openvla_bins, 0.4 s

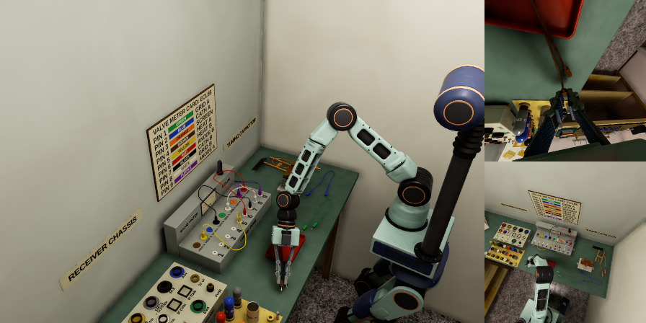R 144 419 1461, -8 100 -3, 100 8 -2, 11. Base. Camera 1226, 0 -83 -56

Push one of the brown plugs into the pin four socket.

121 95 112 174 95 141 0 128 128 128
